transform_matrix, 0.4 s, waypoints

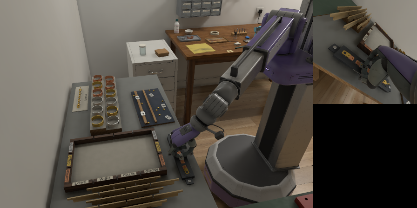R 651 465 11, 0 0 -100, 100 6 0, 0, tips 17 34 105, 19 61 104, 7 33 78, -8 30 70, -18 31 63. Base. Camera 824 1043 652, -12 -82 -56, -99 15 -1
matrix: -0.057 0.998 -0.001 0.651 0.998 0.057 -0.004 0.465 -0.004 -0.001 -1.000 0.011; gripper: 0.000; thumb: 0.017 0.034 0.105; index: 0.019 0.061 0.104; middle: 0.007 0.033 0.078; ring: -0.008 0.030 0.070; little: -0.018 0.031 0.063
base: 0.000 0.000 0.000

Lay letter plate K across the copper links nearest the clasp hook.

gripper: 0.007; thumb: 0.017 0.028 0.105; index: 0.018 0.067 0.105; middle: 0.007 0.035 0.083; ring: -0.009 0.031 0.074; little: -0.017 0.031 0.067
